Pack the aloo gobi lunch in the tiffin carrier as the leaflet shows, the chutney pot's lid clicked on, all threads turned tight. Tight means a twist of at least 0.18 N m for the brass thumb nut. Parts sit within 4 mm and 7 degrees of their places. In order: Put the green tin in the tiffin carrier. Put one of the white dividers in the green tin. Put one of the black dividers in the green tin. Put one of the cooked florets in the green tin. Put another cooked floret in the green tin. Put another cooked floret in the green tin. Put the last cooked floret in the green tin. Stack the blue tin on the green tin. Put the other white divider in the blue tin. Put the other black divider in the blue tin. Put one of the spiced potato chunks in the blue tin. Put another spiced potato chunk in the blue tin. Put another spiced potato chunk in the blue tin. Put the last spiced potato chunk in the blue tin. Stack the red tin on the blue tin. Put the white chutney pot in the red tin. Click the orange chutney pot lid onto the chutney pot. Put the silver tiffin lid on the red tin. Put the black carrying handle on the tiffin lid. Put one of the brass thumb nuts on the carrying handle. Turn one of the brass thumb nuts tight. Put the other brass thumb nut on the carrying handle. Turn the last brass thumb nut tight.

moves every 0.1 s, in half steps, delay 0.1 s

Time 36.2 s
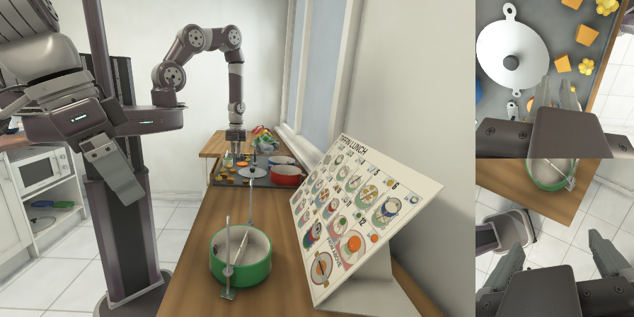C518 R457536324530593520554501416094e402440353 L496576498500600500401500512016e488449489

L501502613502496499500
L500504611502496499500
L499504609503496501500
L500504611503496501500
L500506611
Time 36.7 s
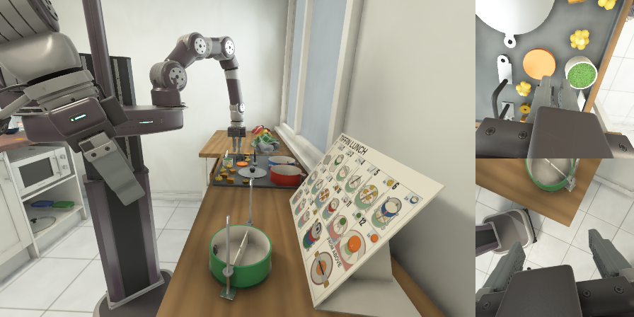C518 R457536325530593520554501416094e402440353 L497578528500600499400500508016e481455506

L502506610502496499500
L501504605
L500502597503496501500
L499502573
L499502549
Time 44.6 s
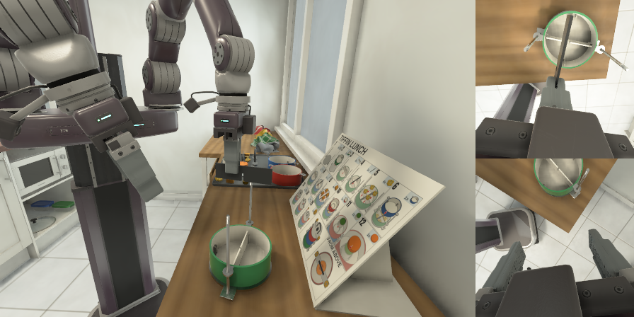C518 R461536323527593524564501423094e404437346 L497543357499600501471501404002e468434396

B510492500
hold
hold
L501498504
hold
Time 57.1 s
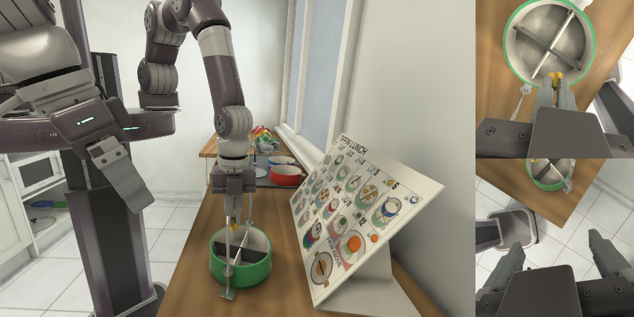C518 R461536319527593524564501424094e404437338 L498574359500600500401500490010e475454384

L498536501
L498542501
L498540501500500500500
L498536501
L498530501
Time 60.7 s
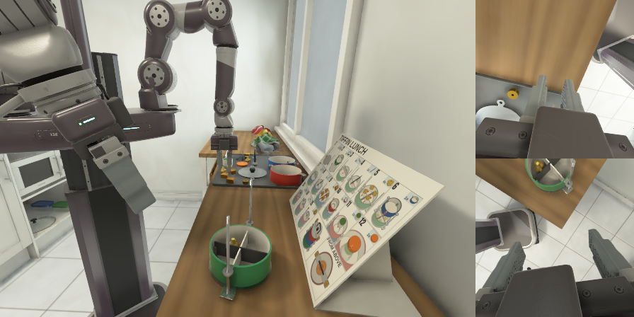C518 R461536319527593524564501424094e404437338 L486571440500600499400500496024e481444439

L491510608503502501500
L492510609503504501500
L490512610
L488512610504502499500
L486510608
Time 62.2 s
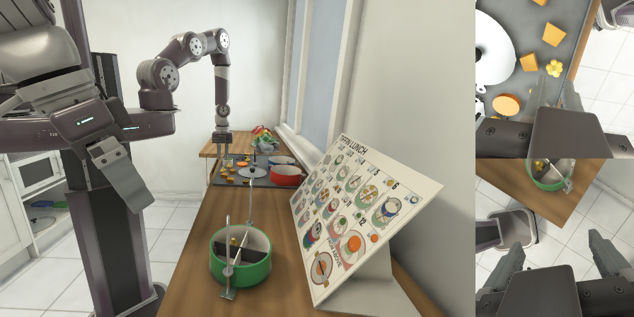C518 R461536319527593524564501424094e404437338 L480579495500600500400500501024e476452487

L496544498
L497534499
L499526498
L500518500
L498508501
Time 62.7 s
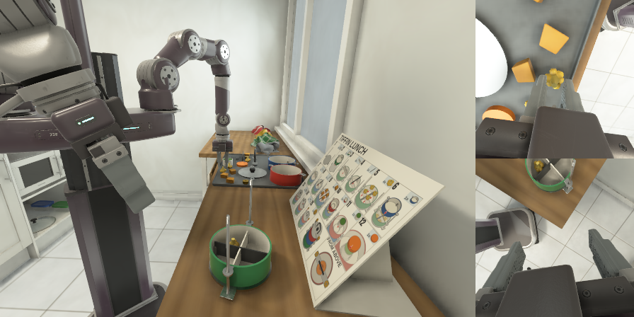C518 R461536319527593524564501424094e404437338 L480590494500600499400500501024e476462487

hold
hold
hold
hold
L499498498500500500483
hold
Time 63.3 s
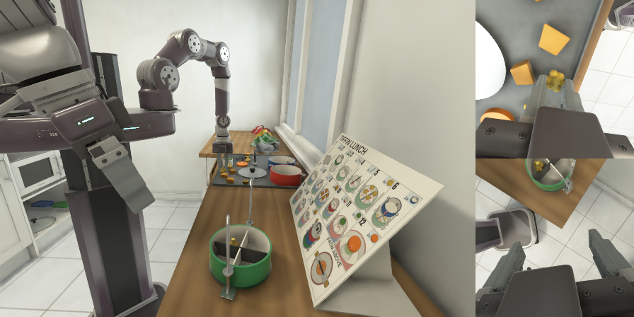C518 R461536319527593524564501424094e404437338 L481591495500600500400500501024e476464487

hold
hold
L499484491500502500500
L503456476500504500496
L508446448500506500500
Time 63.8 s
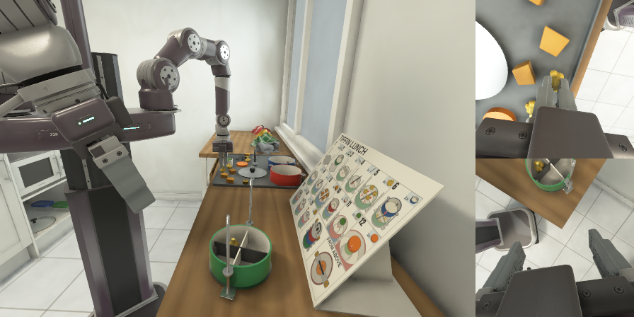C518 R461536319527593524564501424094e404437338 L481588493500600500400500502011e476462487

L512456417499510498500
L515468398499514498500
L517472389498514501500
L518474391497514499500
L516474392497514499500
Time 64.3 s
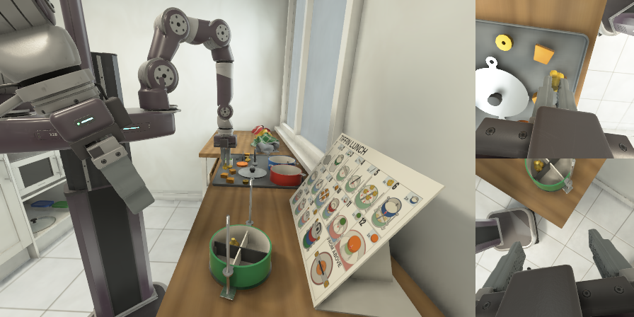C518 R461536319527593524564501423094e404437338 L486577470499600501401499512011e478451466

L515474393497514499500
L514476392497514499500
L511478391497514499500
L508482391496514501500
L507486389494516499500
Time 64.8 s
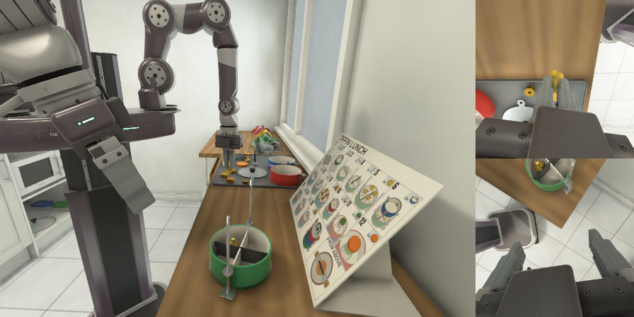C518 R461536319527593524564501424094e404437338 L491570441500600502403499525011e480444440

L502494390497516499500
L500498389497514499500
L497500389497514499500
L496502391496514501500
L498502390496514501500
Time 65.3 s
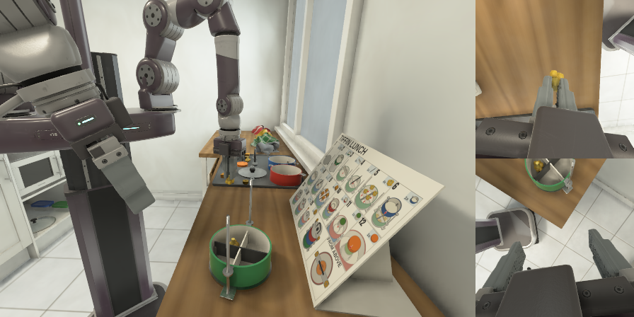C518 R461536319527593524564501423094e404437338 L493568410500600502408499538010e481442416

L497504389497514499500
L495504392497516499500
L492504392497516499500
L492504392498514501500
L497500389498514501500
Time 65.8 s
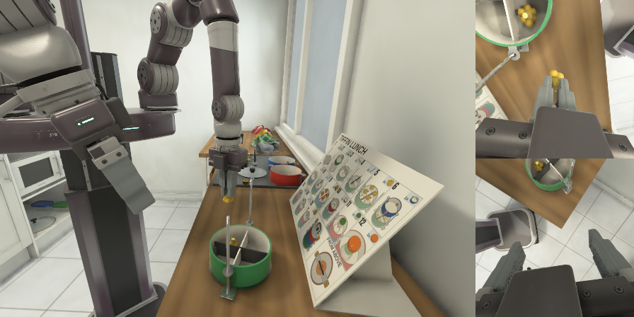C518 R461536319527593524564501423094e404437338 L493569380500600501414500551010e481443392

L500498389497514499500
L501500388497514499500
L500504393497514499500
L500514415498512501500
L498526451
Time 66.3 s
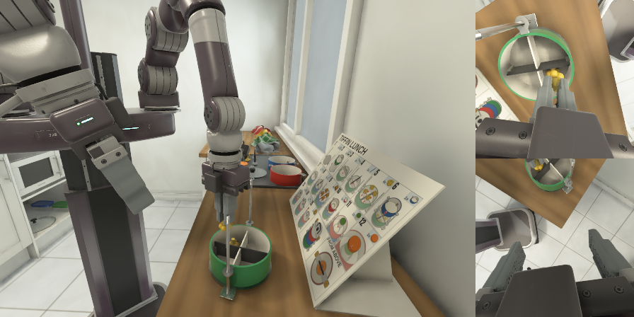C518 R461536319527593524564501423094e404437338 L494570351500600501421499562010e474449377

L499524477497504499500
hold
L498502501
hold
hold
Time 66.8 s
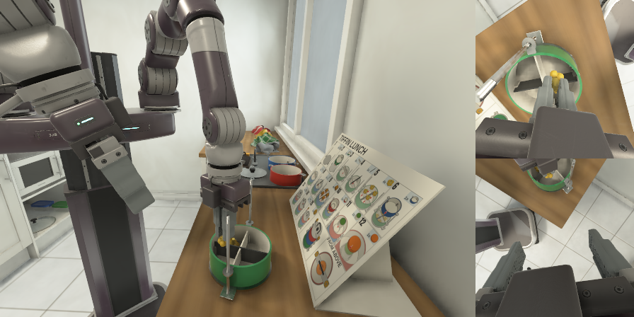C518 R461536319527593524564501424094e404437338 L494574346500600500423500564010e474455373

hold
L500516500500496500500
L501532502500494500500
L501540502
L498540501
L498536501
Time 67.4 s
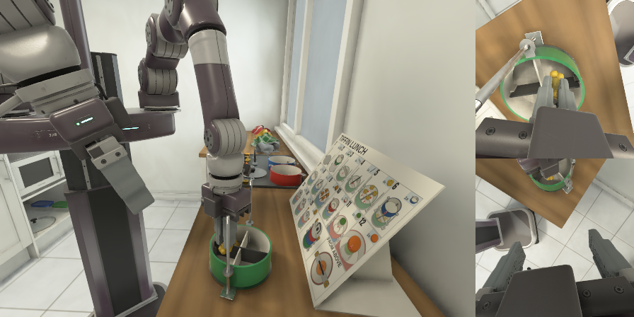C518 R461536319527593524564501424094e404437338 L494581346500600501421499562010e475460372

L497528502
L498522501
L498514501
L498506501
L498500501
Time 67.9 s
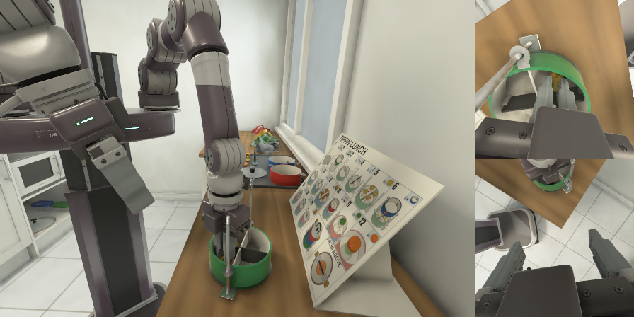C518 R461536319527593524564501424094e404437338 L494588346500600500421500562010e477467370

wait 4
L497500502
hold
hold
hold
L499500503500500500510
L499500503500500500506
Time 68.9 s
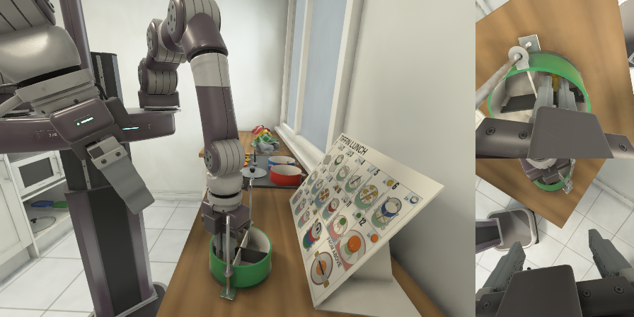C518 R461536319527593524564501424094e404437338 L494589346500600500421500562010e477467370

hold
L498498501
L498482501
L498456501
L497430509
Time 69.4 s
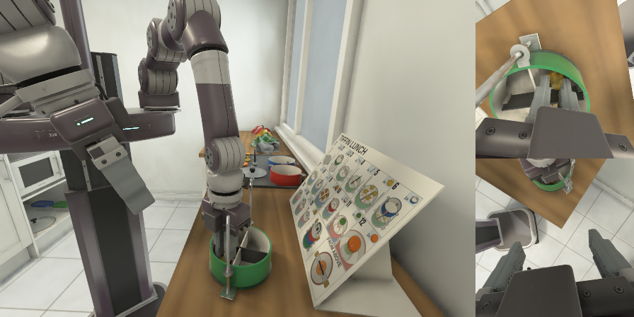C518 R461536319527593524564501424094e404437338 L494586347500600500421500562016e476466370

L497412521500498500500
L497418546500494500500
L495442578501490502500
L495468600501488502508
L495492610501486502500
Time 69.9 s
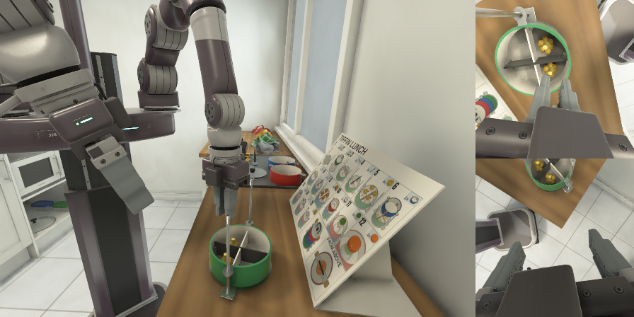C518 R461536319527593524564501424094e404437338 L494568359500600499418501557016e474447380

L495504614503486501500
L494508613502486499500
L493508611500486500500
Re502504499 L493508614501486502500e549496551
L494508613503486501500e554500558
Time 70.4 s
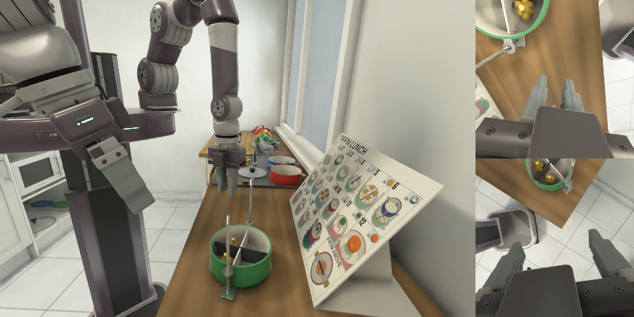C518 R461536319527593524564501424094e404437338 L492569390500600500411500546024e482442394

L493510611500486500500e548506571
L493510614500486500500e543510585
L493508614502486499500e537510593
L493506614502486499500e529512603
L493506611502486499500e520512607
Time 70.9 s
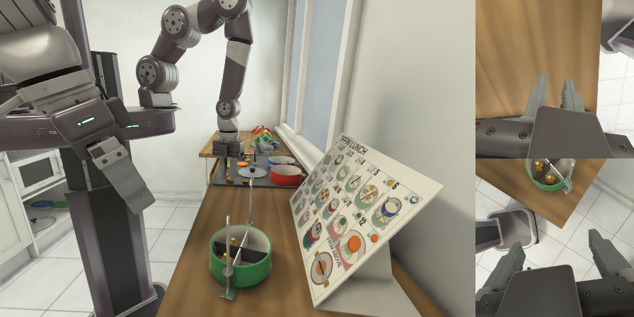C518 R461536319527593524564501424094e404437338 L491571420500600499406500534024e495444416

L493508611503486498500e509512613
L493508614504486499500e496512616
L493508614503486501500e487510615
Re502502499 L494508613503486501500e481508612
L494508613504486499500e470508602
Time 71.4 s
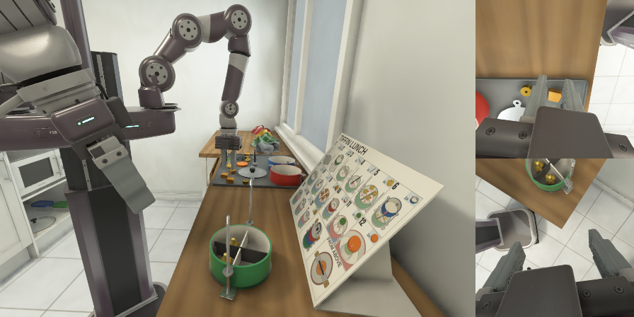C518 R461536319527593524564501424094e404437338 L490574450500600498402500521024e496446449

L493508611504486499500e461508592
L493508611502486499500e460510583
L494506613502486499500e458510577
L494506613503486501500
L496508612503486501500
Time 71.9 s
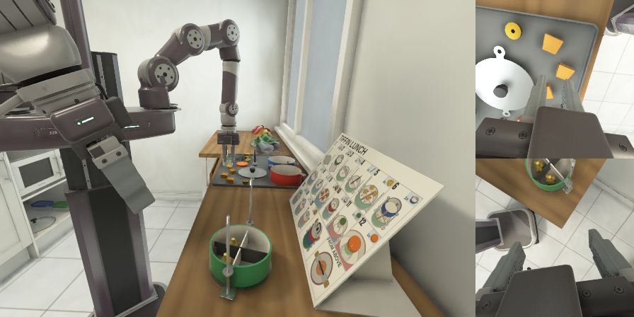C518 R461536319527593524564501424094e404437338 L488576480500600499400500509024e485449475

L497506613502486499500
L497504613502486499500
L494504594502488499500
L494504567502492499500
L496502541503494501500
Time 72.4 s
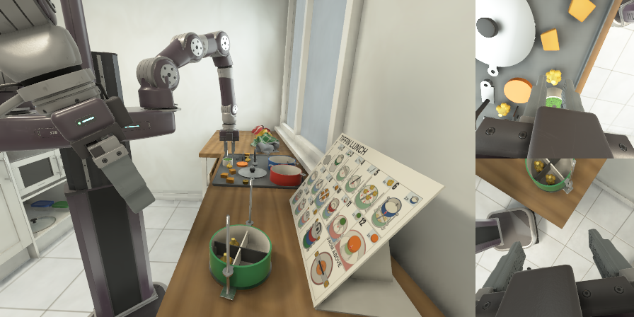C518 R461536319527593524564501424094e404437338 L488579508500600499400500497024e476454489

L497500517
hold
L497498499500500500500
hold
hold
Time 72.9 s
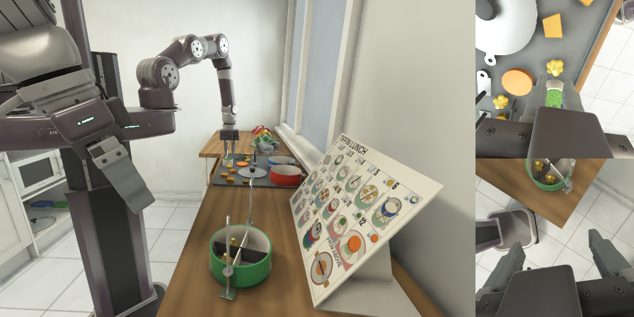C518 R461536319527593524564501424094e404437338 L487579511500600500400500495024e475455491

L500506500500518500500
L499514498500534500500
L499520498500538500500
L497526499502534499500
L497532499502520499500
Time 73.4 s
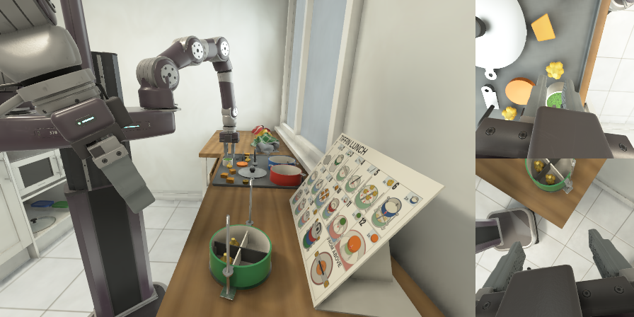C518 R461536319527593524564501424094e404437338 L488583511500600500402500518024e475458492

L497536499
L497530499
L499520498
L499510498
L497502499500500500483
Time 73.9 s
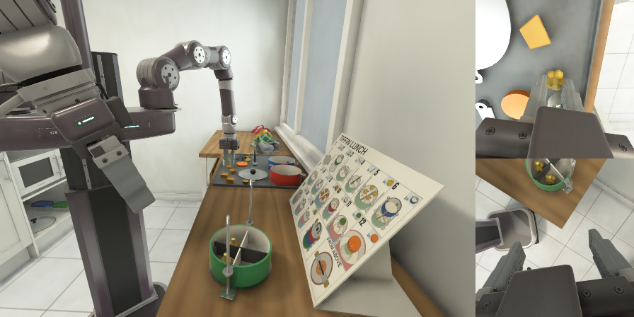C518 R461536319527593524564501424094e404437338 L487591511500600500403500524024e477466494

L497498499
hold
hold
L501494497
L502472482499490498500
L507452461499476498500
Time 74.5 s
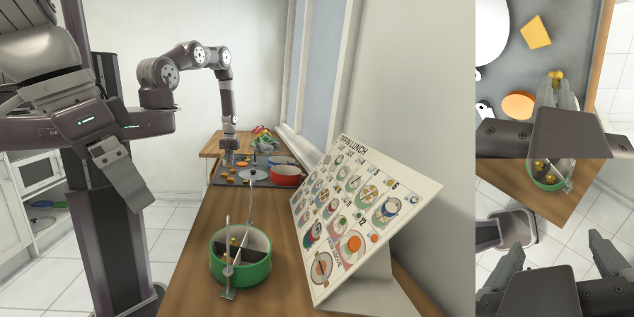C518 R461536319527593524564501424094e404437338 L488590510500600500403500523011e477466494

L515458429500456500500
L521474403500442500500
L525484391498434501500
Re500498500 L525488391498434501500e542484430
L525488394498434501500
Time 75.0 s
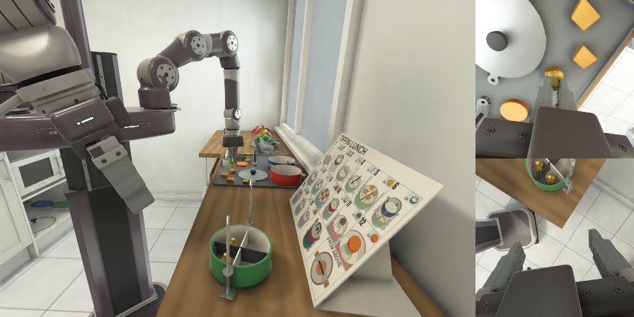C518 R461536319527593524564501423094e404437338 L493582488500600500403500474011e484455482

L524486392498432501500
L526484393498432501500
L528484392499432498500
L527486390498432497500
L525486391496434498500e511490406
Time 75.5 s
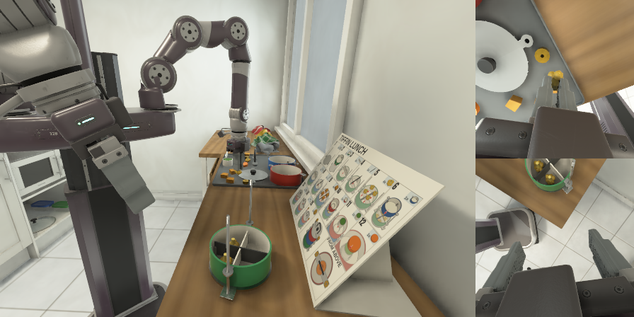C518 R461536319527593524564501424094e404437338 L500579459500600502438501421011e493452457

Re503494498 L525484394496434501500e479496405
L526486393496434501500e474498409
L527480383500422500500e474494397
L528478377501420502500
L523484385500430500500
